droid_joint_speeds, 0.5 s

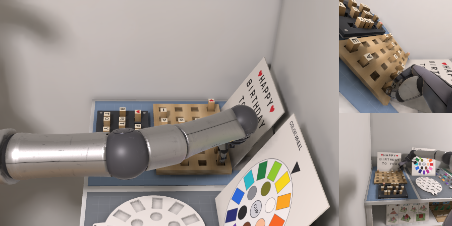R joints 111 52 51 61 -34 -57 -64, 591 -297 41, 0 0 -100, 60 80 0, 5, tips 13 27 105, 13 53 105, 6 37 62, -8 34 55. Torso joints 647. Base. Camera -194 -986 927, 53 60 -60, 77 -64 4

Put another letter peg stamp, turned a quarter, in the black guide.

[0.19, -0.03, -0.01, -0.01, -0.01, -0.18, 0.07, 1.00, 0.000, 0.006, 0.000, 0.000, -0.005, -0.001, 0.000, 0.000, -0.007, 0.000, 0.000, -0.005, 0.000, 0.000, 0.000, 0.000]
